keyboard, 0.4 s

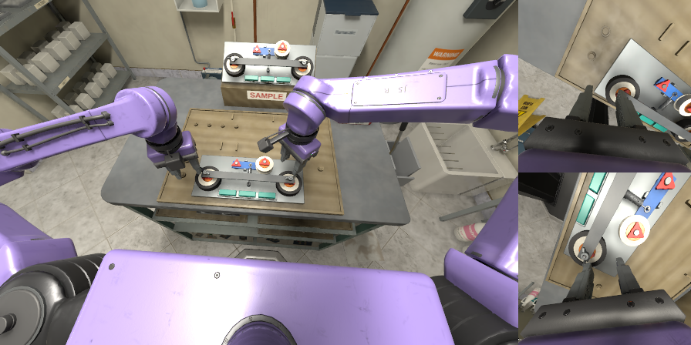R 91 444 276, 0 100 0, -58 0 81, 42. L -195 442 251, 0 100 -1, 95 0 32, 43. Base. Head 4 61. Camera 544, 0 88 48, 100 0 0

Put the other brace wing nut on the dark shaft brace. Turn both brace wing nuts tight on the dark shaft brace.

R> a27 s33 q5 L> d37 f1 s13 q11
